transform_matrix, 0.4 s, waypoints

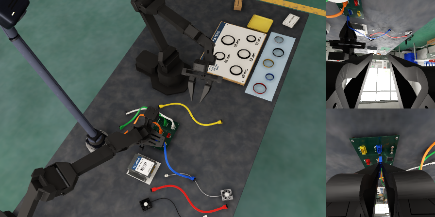R 197 139 68, -8 50 -86, -99 -15 0, 3. L 307 290 233, 22 -79 -58, 97 26 1, 29. Camera 643 -285 1234, -35 40 -85, 82 57 -7
right matrix: 0.124 -0.989 -0.076 0.197 -0.854 -0.146 0.500 0.139 -0.506 0.003 -0.863 0.068; gripper: 0.003
left matrix: -0.143 0.966 0.216 0.307 0.558 0.259 -0.789 0.290 -0.818 0.008 -0.576 0.233; gripper: 0.029

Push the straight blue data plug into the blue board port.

right matrix: 0.123 -0.989 -0.077 0.196 -0.854 -0.145 0.500 0.139 -0.506 0.004 -0.862 0.061; gripper: 0.000
left matrix: -0.141 0.966 0.215 0.307 0.560 0.258 -0.787 0.291 -0.816 0.009 -0.577 0.233
